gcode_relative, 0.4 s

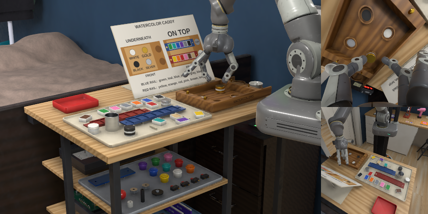R 532 -288 75, 4 1 -100, 95 31 4, 41, tips 0 -33 176, 30 118 163, 0 31 178, -30 117 163. Camera -444 1458 639, 55 -77 -33, -82 -58 -1

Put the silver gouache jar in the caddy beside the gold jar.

G91 G1 X31.1 Y86.3 Z12.9 A0.0 B0.0 C0.0 S41.8
M100 (index) 0.0 3.0 -2.7
M100 (ring) 0.0 2.8 -2.4
